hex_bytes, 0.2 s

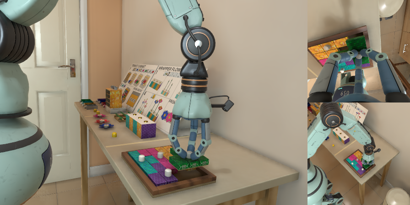R 96 213 515, 0 100 0, -33 0 -94, 9, tips 0 -11 146, 11 6 146, -12 7 146. Base. Camera 285, 1 18 98, 100 -4 0

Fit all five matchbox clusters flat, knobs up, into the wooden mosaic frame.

7FC7EF84E8008007CAFFF800800800800800800800800800800800800
